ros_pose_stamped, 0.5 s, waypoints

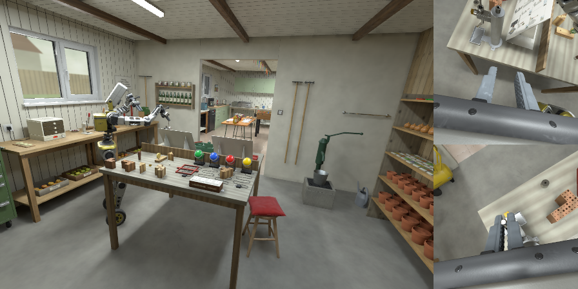R 669 -36 318, 61 20 -76, 31 -95 0, 7. L 369 107 427, 45 -50 -74, -74 -67 0, 30. Base. Camera -200 -2399 718, 54 80 -27, 83 -55 5
right_pose: {position: {x: 0.6688, y: -0.0361, z: 0.3183}, orientation: {x: -0.928, y: -0.146, z: -0.339, w: 0.055}}
right_gripper: {position: 0.0068}
left_pose: {position: {x: 0.3690, y: 0.1067, z: 0.4273}, orientation: {x: 0.853, y: -0.379, z: 0.327, w: 0.146}}
left_gripper: {position: 0.0299}
base: {forward: 0.0000, left: 0.0000, turn_left: 0.000}

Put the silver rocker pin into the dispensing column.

right_pose: {position: {x: 0.6793, y: -0.0386, z: 0.2865}, orientation: {x: -0.928, y: -0.145, z: -0.338, w: 0.057}}
right_gripper: {position: 0.0000}
left_pose: {position: {x: 0.3689, y: 0.1066, z: 0.4273}, orientation: {x: 0.853, y: -0.379, z: 0.327, w: 0.147}}
base: {forward: 0.0001, left: -0.0001, turn_left: 0.000}
